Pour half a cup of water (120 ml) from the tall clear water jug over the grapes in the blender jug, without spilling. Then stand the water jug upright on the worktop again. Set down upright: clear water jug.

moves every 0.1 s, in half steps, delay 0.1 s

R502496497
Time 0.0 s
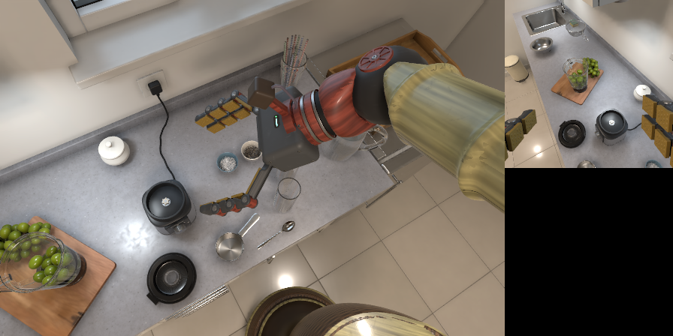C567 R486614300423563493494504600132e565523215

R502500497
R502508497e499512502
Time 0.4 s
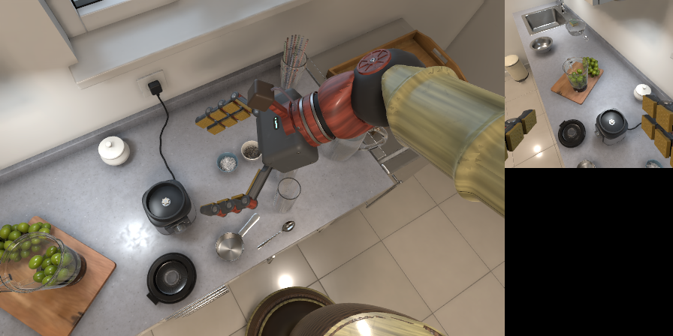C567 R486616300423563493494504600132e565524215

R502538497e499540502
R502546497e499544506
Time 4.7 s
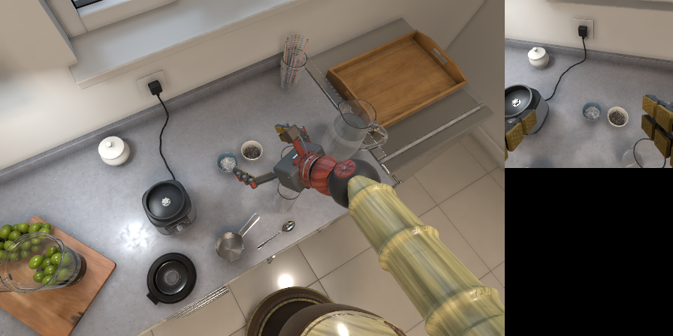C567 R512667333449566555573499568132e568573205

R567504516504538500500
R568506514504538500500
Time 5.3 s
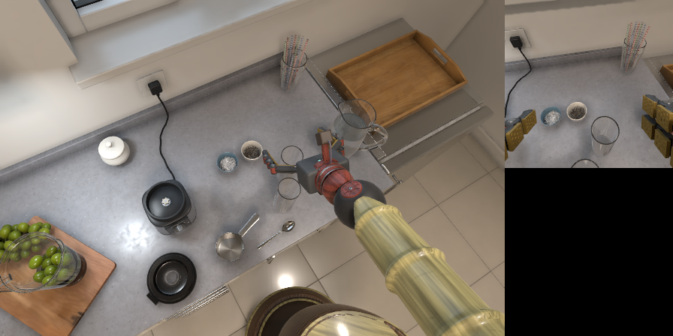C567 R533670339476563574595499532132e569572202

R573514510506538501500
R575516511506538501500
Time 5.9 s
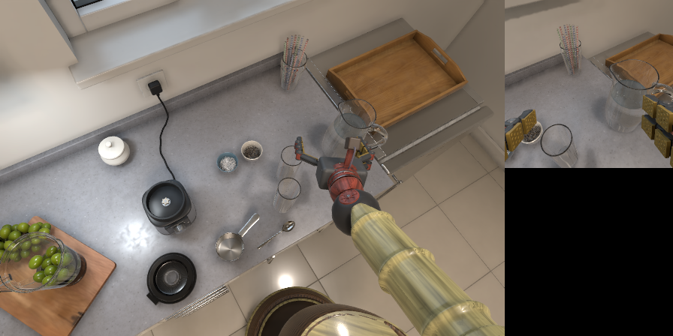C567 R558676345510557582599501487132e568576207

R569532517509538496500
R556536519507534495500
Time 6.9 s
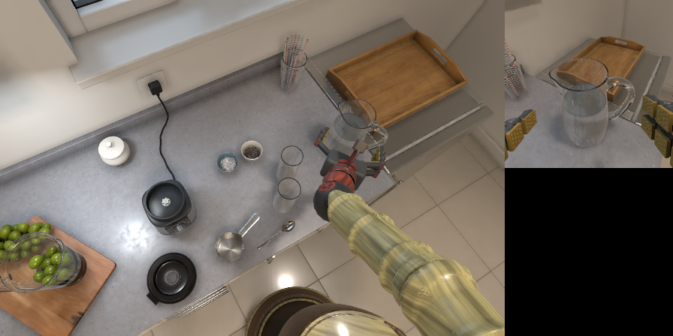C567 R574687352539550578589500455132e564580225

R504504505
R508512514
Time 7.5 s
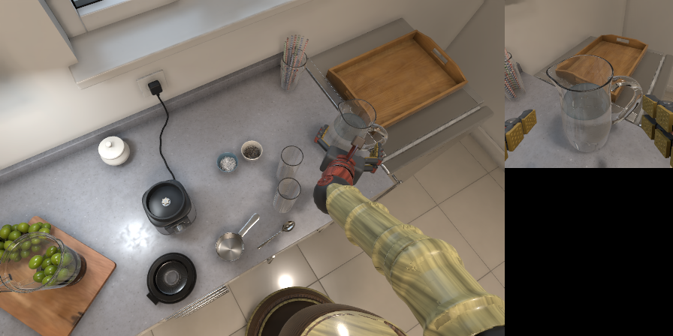C567 R576693358539550577590500455132e563584233

R520542549502498501500
R523538548e504530565
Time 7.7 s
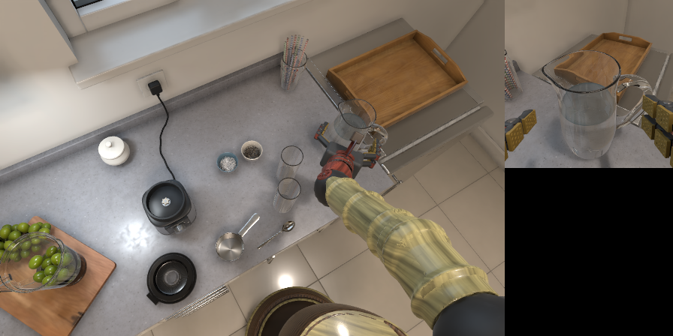C567 R577699364539550577590500456132e562587241

R521530543
R518522536
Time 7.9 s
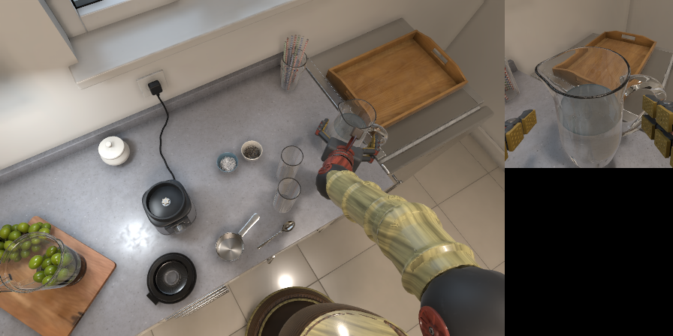C567 R580703369538550578590500456132e563590247

R515516525
R514512520
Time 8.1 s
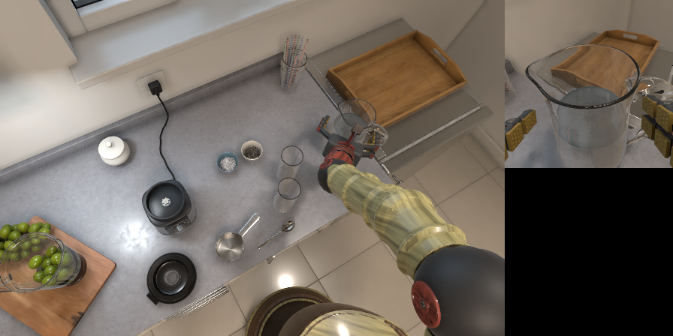C567 R582707375538550578590500456132e563593253

R510508518
R510508515
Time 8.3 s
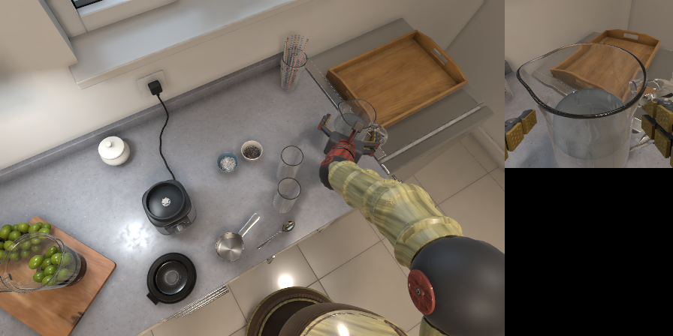C567 R583709377538550578590500456132e564595256

R507502509
R504500500
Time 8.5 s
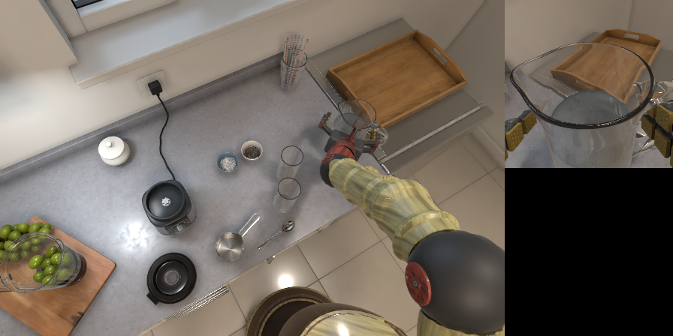C567 R584709379538550578590500456132e564595257

hold
R502496497500500500460
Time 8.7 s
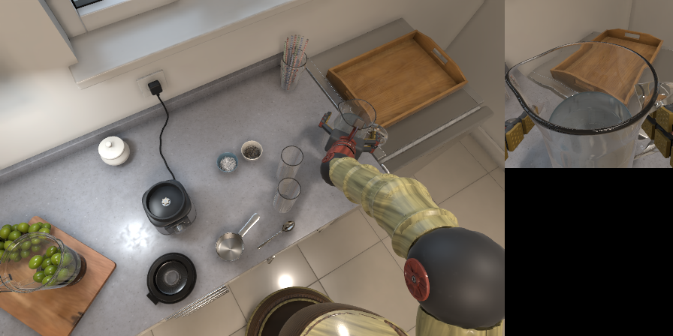C567 R584710379538550578590500456132e564596257

R502496497500500500460
R501496498500500500460
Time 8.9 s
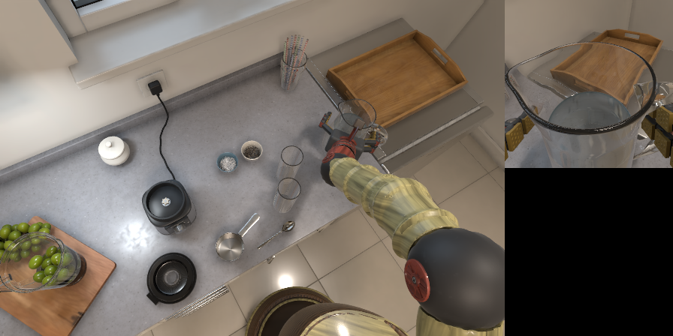C567 R584710379538550578590500456132e564596257

hold
R502496497500500500460
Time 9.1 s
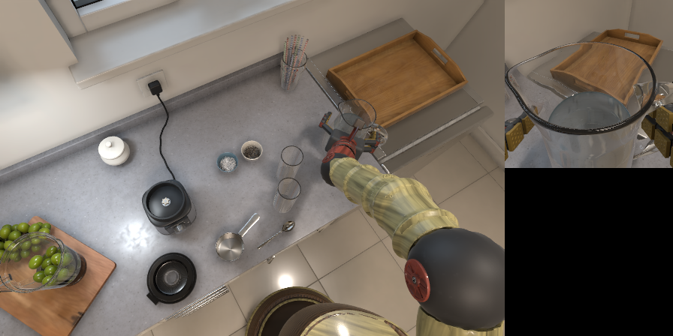C567 R584710379538550578590500456131e564596257

R502496497500500500460
R502496497500500500460
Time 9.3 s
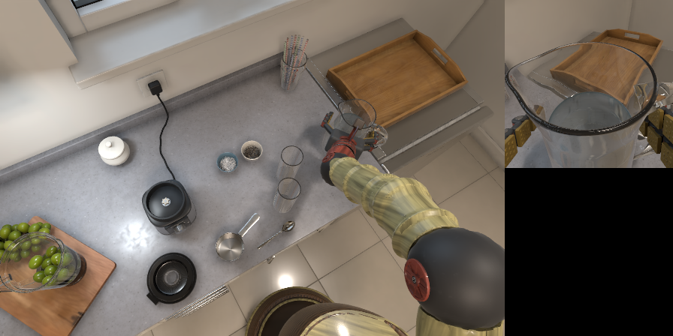C567 R584710379538550578590500456117e564596257

R499498497500500500460
R498498499500500500490
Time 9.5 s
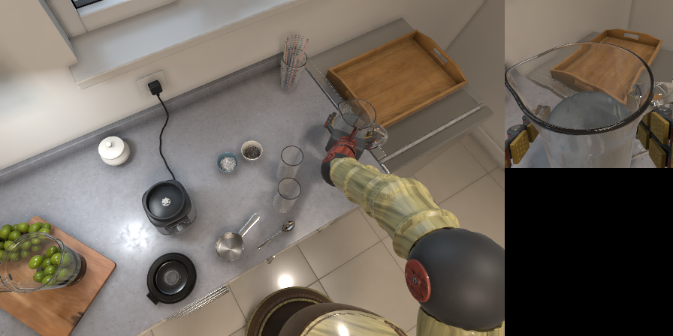C567 R585710379538550578590500456106e564596257

R498498499500500500490
R498498499500500500490
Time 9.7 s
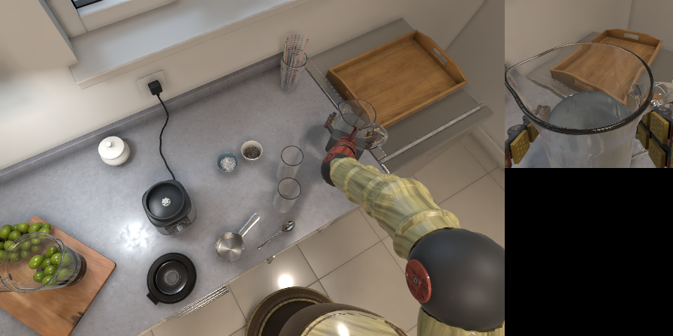C567 R585709379538550578590500456105e564596257

hold
hold
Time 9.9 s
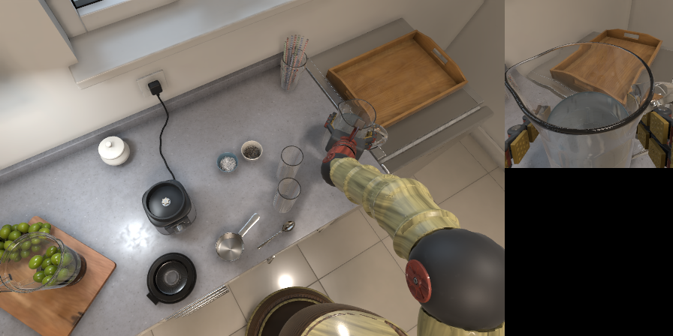C567 R585709379538550578590500456105e564596257

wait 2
R498488499
R498478499
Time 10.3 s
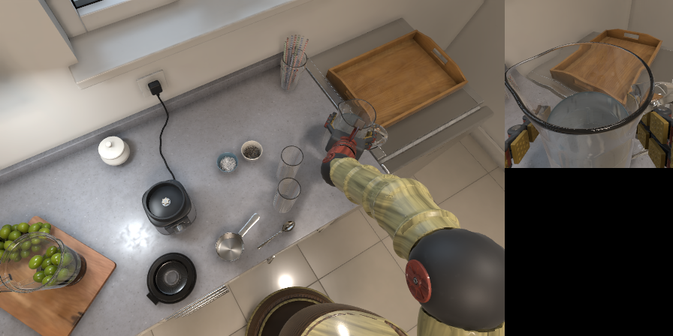C567 R585709379538550578590500456105e564596257

R498458499
R501434498
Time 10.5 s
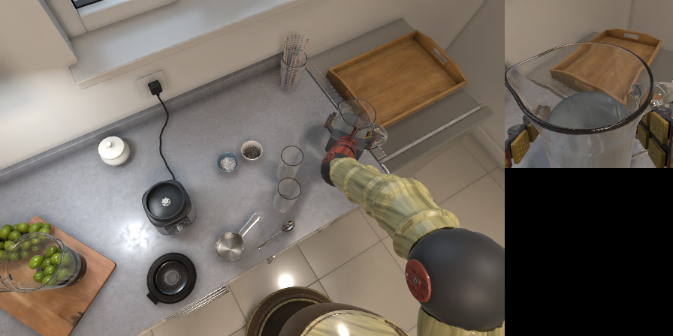C567 R584709379538550578590500456105e564595257

R503408499
R503392495
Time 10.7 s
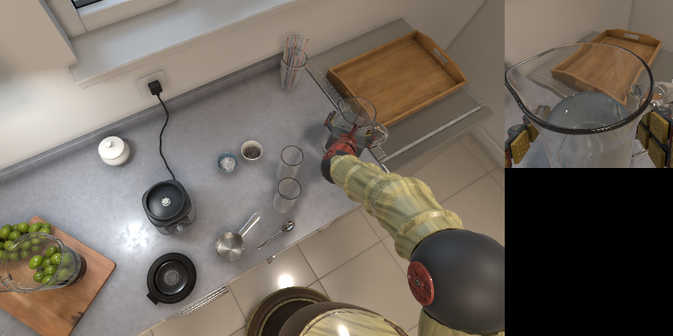C567 R584706379538551577590499456105e564593254

R502390497
R500394500
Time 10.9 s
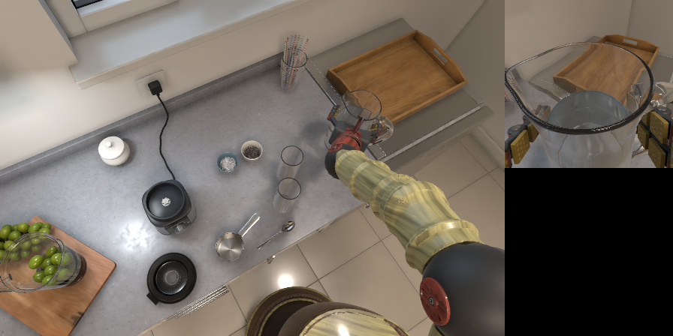C567 R584697378538551577590499456105e564588249

R501400503
R501404503
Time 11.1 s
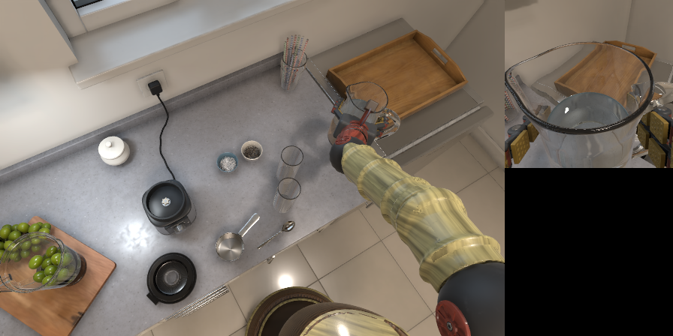C567 R584687378538551577590500456105e565584244

R502412501
R502424501
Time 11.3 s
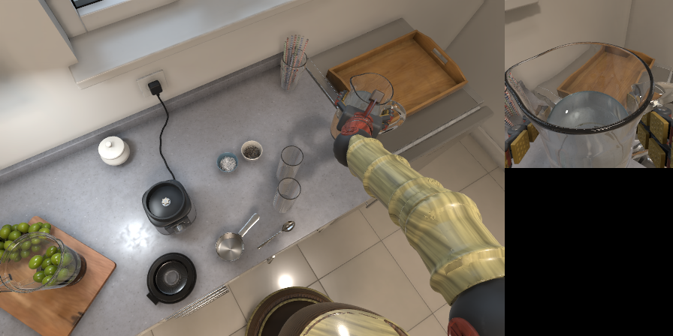C567 R584679378538551577590499456105e565581240

R503438499
R501456498
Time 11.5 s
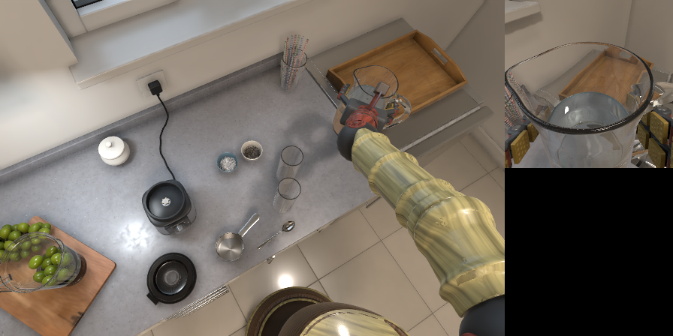C567 R584673379538551577590500456105e565579238

R500472496
R500482496
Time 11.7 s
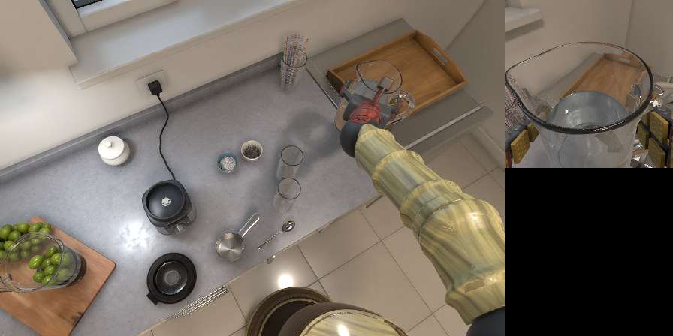C567 R584669379538550578590500456105e566578236

hold
hold
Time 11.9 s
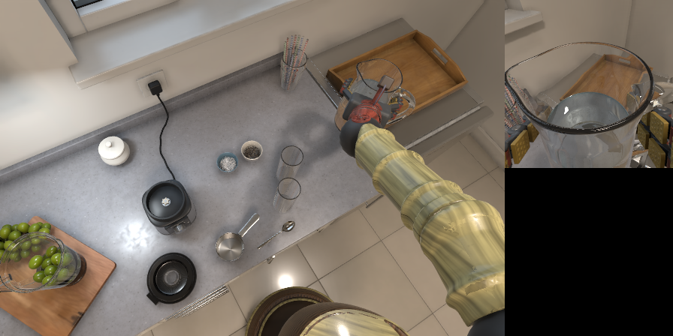C567 R584669379538550578590500456105e565578236

hold
hold
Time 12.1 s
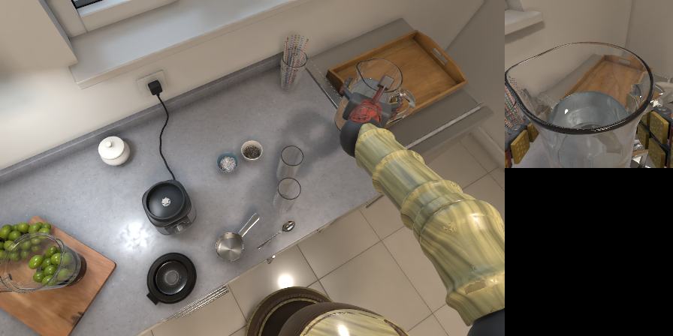C567 R584669379538550578590500456105e566578236

R501486494
R502484492
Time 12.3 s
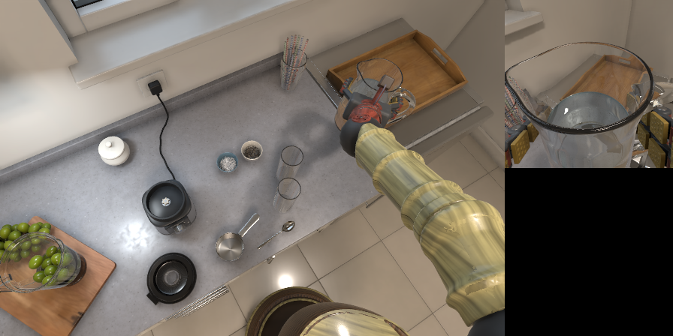C567 R584668379538550578590500456105e566578236

R503484490
R502486492
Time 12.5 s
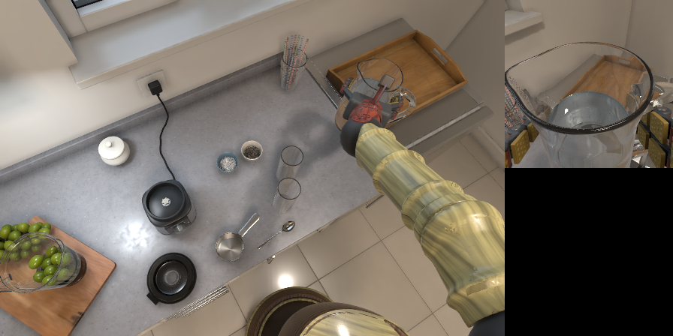C567 R584668379538550578590500456105e566578235

hold
hold
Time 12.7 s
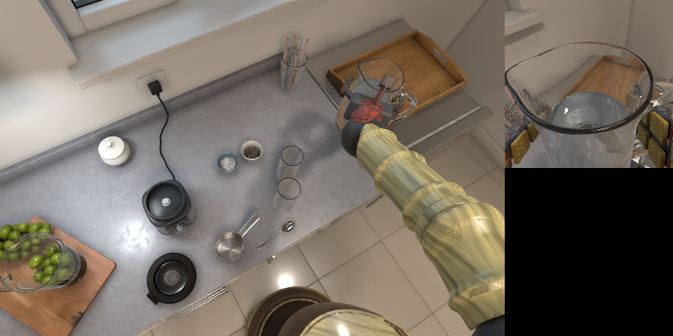C567 R585668378538550578590500456105e566578235

R492488490
R481486484500496500500
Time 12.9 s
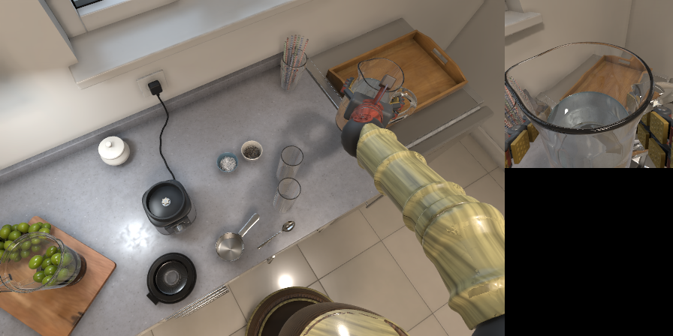C567 R584668379538550578590500456105e566578235

R464484474500494500500
R452482467499492502500
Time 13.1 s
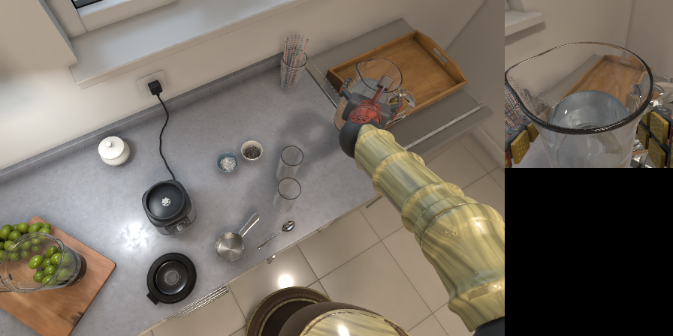C567 R583668378537550579590500457105e565578234

R434482459497490501500
R422480455500488500500
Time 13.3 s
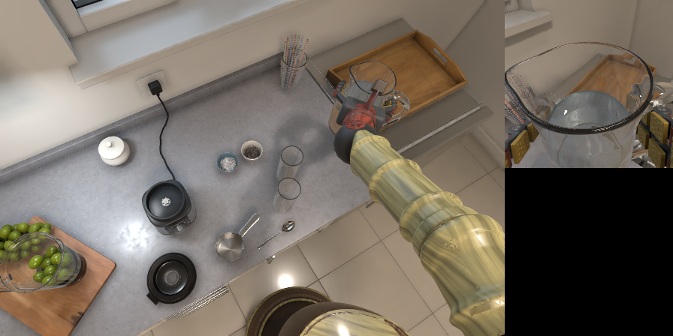C567 R577667375535550579592500460105e565577231

R411478450500486500500
R406478447500484500500
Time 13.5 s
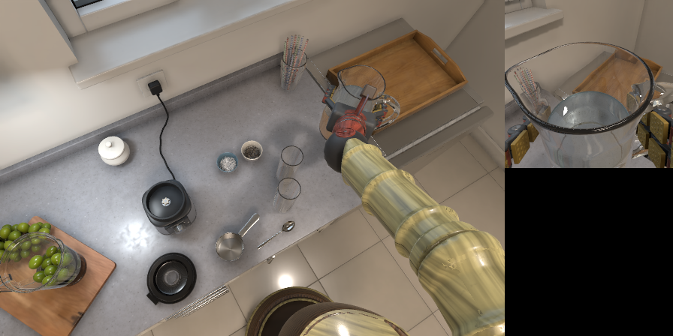C567 R569666370532550581593500464105e564576226

R405480444499484502500
R405482444499484502500
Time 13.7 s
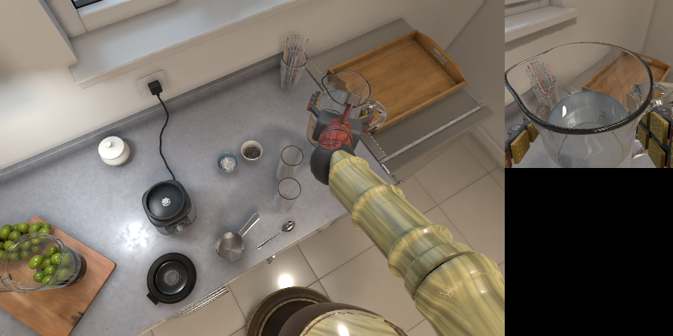C567 R558664364527550582595500469105e564575221

R406484447500484500500
R406488447498484499500
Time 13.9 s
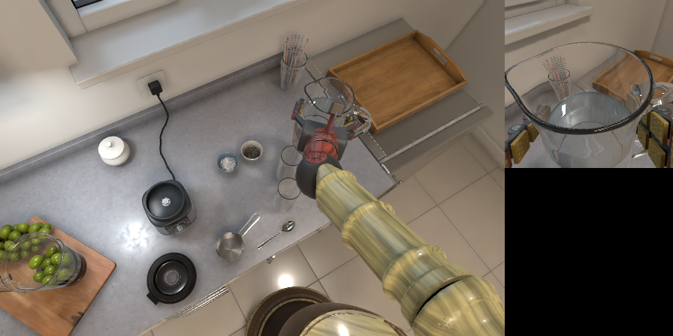C567 R548663359522550584597500474105e564574217

R404494446497484501500
R404492446500484500500
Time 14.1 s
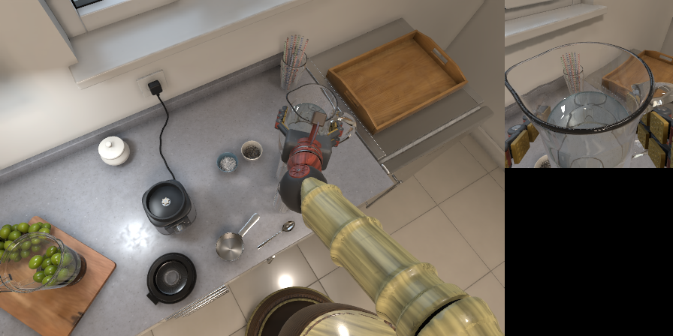C567 R537663353518550585598500479105e564574214

R402492445500484500500
R403494443498482499500
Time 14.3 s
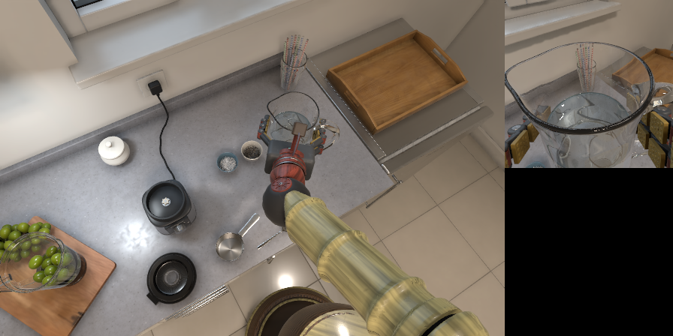C567 R527663348513550586599500485105e564574212

R404496446499482502500
R404496446499484502500
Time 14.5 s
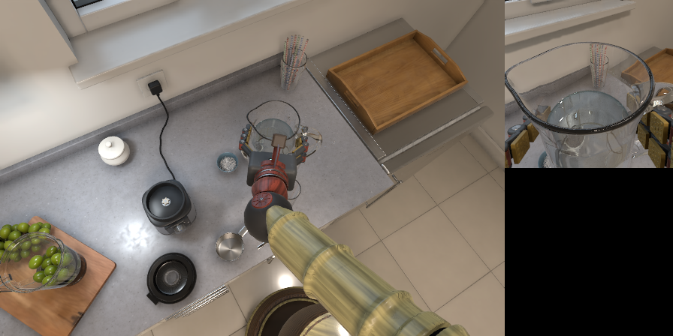C567 R516663342508550586600500490105e564573211

R404496446498484499500
R402496445498484499500
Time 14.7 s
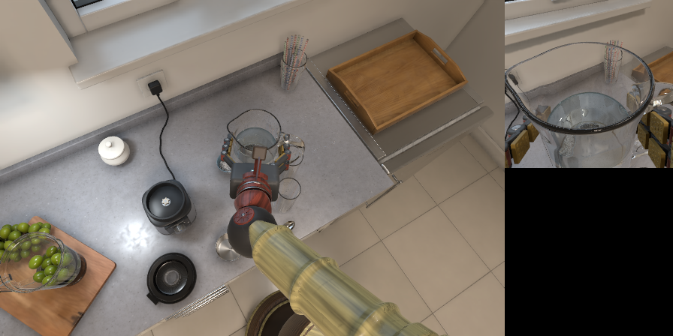C567 R506664336503550587600501496105e564574210

R402496445500482500500
R405496444500482500500
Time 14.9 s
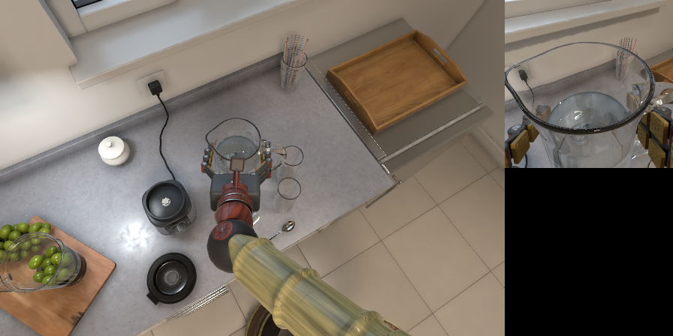C567 R495664331499550586600500501105e562574211

R406496443497484501500
R405496444498484499500
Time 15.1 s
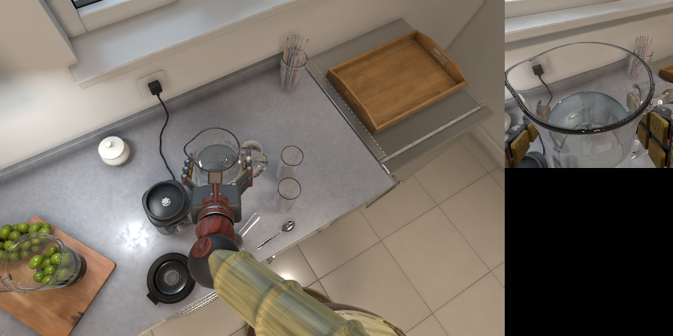C567 R484665325493550586600500508105e560574212

R402496445500484500500
R403496443500484500500
